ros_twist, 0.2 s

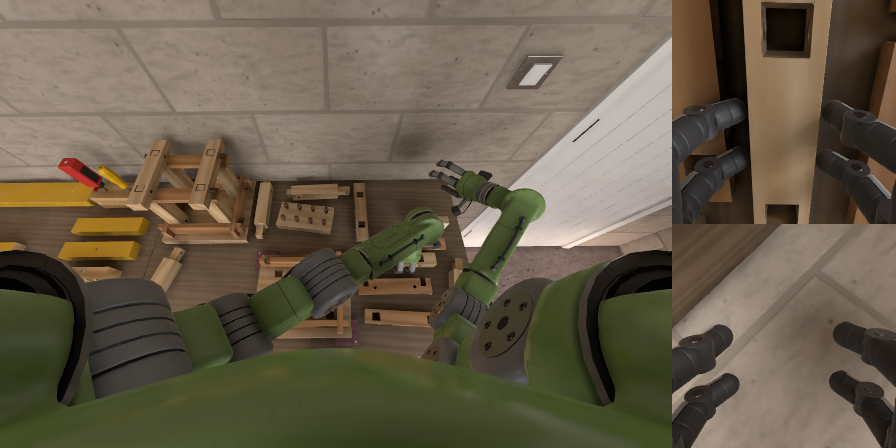R 581 -340 199, 76 38 -53, 13 71 69, 63, tips 19 -40 146, 18 39 146, -18 39 146, -18 -40 146. L 366 -220 28, 0 0 -100, -100 0 0, 47, tips 19 31 146, 18 -32 146, -18 -32 146, -18 31 146. Base. Head 0 63. Camera 96 -3 824, 45 0 -89, 0 -100 0

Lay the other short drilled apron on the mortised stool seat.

right_twist: {linear: {x: 0.000, y: 0.000, z: 0.000}, angular: {x: 0.00, y: 0.00, z: 0.00}}
right_gripper: {position: 0.063}
right_thumb: {thumb_x: 0.000, thumb_y: 0.000, thumb_z: 0.000}
right_index: {index_x: 0.000, index_y: 0.000, index_z: 0.000}
right_middle: {middle_x: 0.000, middle_y: 0.000, middle_z: 0.000}
right_ring: {ring_x: 0.000, ring_y: 0.000, ring_z: 0.000}
left_twist: {linear: {x: 0.000, y: 0.000, z: 0.016}, angular: {x: 0.00, y: 0.00, z: 0.00}}
left_gripper: {position: 0.050}
left_thumb: {thumb_x: 0.000, thumb_y: 0.009, thumb_z: 0.003}
left_index: {index_x: 0.000, index_y: 0.000, index_z: 0.000}
left_middle: {middle_x: 0.000, middle_y: -0.005, middle_z: 0.003}
left_ring: {ring_x: 0.000, ring_y: 0.006, ring_z: 0.000}
cmd_vel: {linear: {x: 0.000, y: 0.000}, angular: {z: 0.00}}
head: {pan: 0.00, tilt: 0.00}
